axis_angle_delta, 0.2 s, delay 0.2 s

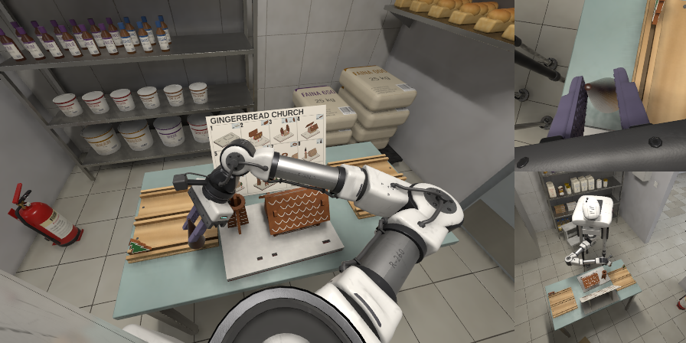R 419 252 174, -49 40 -77, 61 79 3, 27. Base. Head 19 47. Camera 245 26 639, 64 22 -73, 32 -95 0

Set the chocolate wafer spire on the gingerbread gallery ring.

position: 6.7 -2.8 6.6; rotation: 0.15 0.19 -0.97 8.9; gripper: 2.6
base: 0.0 0.0 0.0
